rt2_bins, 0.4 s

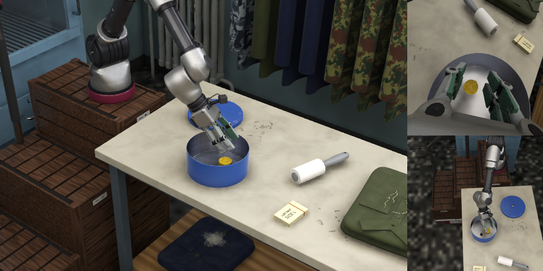R 146 -705 93, 23 -56 -79, -93 -38 0, 48. Camera -1166 -1606 1194, 66 50 -56, 61 -80 0

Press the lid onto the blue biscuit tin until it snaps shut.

0 171 174 151 128 128 144 149
